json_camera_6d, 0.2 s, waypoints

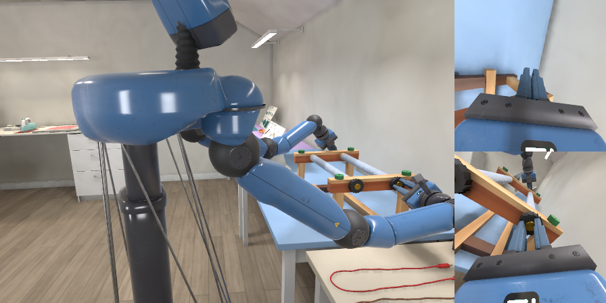R 603 118 1005, -8 -22 97, 68 -72 -11, 19. L 555 -2 1507, 62 62 49, 74 -66 -9, 6. Base. Camera 1371, -3 -97 -23
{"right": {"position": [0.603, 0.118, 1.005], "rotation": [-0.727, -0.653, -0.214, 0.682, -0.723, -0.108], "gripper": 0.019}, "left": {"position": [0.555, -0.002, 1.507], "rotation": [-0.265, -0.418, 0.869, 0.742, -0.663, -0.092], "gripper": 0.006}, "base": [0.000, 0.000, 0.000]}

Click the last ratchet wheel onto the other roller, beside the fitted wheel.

{"right": {"position": [0.599, 0.119, 1.007], "rotation": [-0.726, -0.653, -0.215, 0.682, -0.724, -0.105], "gripper": 0.000}, "left": {"position": [0.555, -0.002, 1.507], "rotation": [-0.265, -0.417, 0.869, 0.742, -0.664, -0.092], "gripper": 0.008}, "base": [0.000, 0.000, 0.000]}
